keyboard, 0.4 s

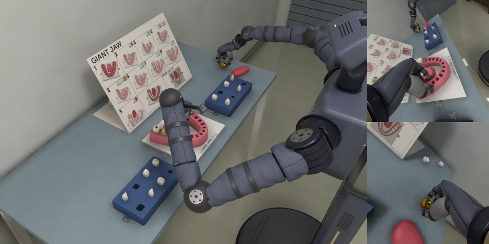R 218 989 1532, 0 100 0, -90 0 44, 15, tips 15 25 124, 15 66 126, 7 43 70, -9 40 62, -21 40 56. L 11 867 930, 0 100 0, -31 0 -95, 10, tips 15 -29 124, 16 -64 125, 7 -43 74, -10 -40 66, -21 -39 60. Base. Camera 1020, 0 68 74, 100 -1 0

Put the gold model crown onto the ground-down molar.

R> a20 r33 s82 q12 x15 thumb 0 -8 2 index -1 7 2 middle 0 0 -4 ring -1 0 -3 little 0 1 -2
